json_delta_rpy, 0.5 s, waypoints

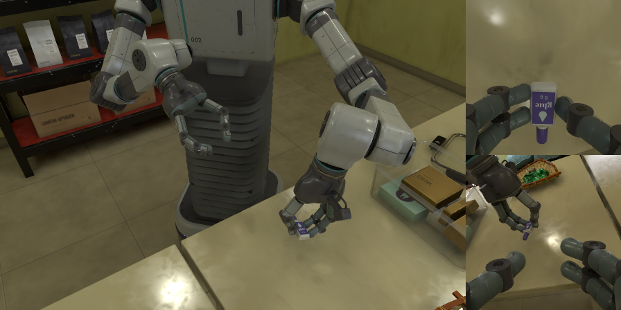R 636 131 179, 51 71 -49, 69 -67 -26, 30, tips 0 -24 146, 12 23 147, -12 23 147. L 717 322 54, 5 -19 -98, 47 -86 19, 18, tips 0 18 145, 12 -18 146, -12 -17 146. Camera 1200 300 610, -76 -18 -62, -22 98 -2

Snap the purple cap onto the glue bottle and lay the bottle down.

{"right": {"position": {"x": -0.5, "y": -0.4, "z": 0.4}, "thumb": {"thumb_x": 0.0, "thumb_y": 0.3, "thumb_z": -0.1}, "index": {"index_x": 0.0, "index_y": 0.1, "index_z": -0.1}, "middle": {"middle_x": 0.0, "middle_y": 0.1, "middle_z": -0.1}}, "left": {"position": {"x": 0.6, "y": -0.2, "z": -28.3}, "rotation": {"roll": 9.3, "pitch": 3.6, "yaw": -13.0}, "grip": 0.03, "thumb": {"thumb_x": 0.0, "thumb_y": -19.6, "thumb_z": -8.7}, "index": {"index_x": 0.0, "index_y": 15.0, "index_z": -5.3}, "middle": {"middle_x": 0.0, "middle_y": 14.8, "middle_z": -5.4}}}
